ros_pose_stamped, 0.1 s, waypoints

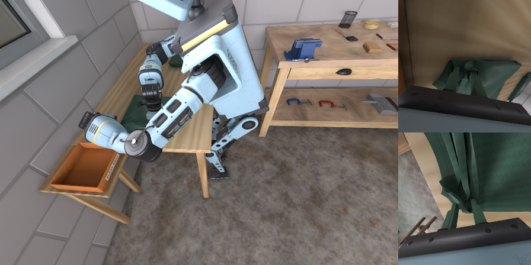R 330 230 836, 2 22 -97, -6 -97 -23, 30. L 548 228 833, -3 -52 -85, -5 -85 52, 26. Base. Camera 42 783 1481, 9 -63 -77, -100 -5 -8
right_pose: {position: {x: 0.3298, y: 0.2297, z: 0.8360}, orientation: {x: -0.993, y: 0.032, z: -0.006, w: 0.113}}
right_gripper: {position: 0.0304}
left_pose: {position: {x: 0.5482, y: 0.2283, z: 0.8330}, orientation: {x: 0.962, y: -0.030, z: -0.007, w: 0.273}}
left_gripper: {position: 0.0260}
base: {forward: 0.0000, left: 0.0000, turn_left: 0.000}

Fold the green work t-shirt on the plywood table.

right_pose: {position: {x: 0.3304, y: 0.2443, z: 0.8356}, orientation: {x: -0.986, y: 0.032, z: -0.004, w: 0.164}}
left_pose: {position: {x: 0.5487, y: 0.2428, z: 0.8317}, orientation: {x: 0.977, y: -0.031, z: -0.004, w: 0.211}}
base: {forward: -0.0001, left: -0.0005, turn_left: 0.000}
